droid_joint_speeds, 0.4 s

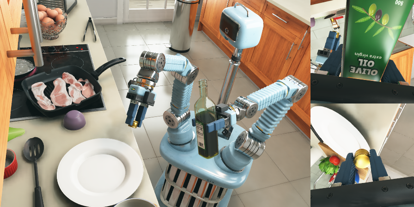R joints 107 -27 92 59 20 75 -76, 558 -201 1005, 66 9 -75, -70 42 -57, 31. L joints 10 -22 42 120 -14 -4 -12, 438 10 1007, 86 -50 -1, 46 79 39, 66. Torso joints 232. Camera 1199 140 1670, -72 -30 -62, -45 89 10

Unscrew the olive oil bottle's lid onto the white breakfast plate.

[0.67, -0.47, 0.05, -0.21, 0.61, -0.20, 1.58, 0.77, -0.20, 0.09, -0.18, -0.31, 0.21, 0.29, 0.22, 0.40, 0.000]
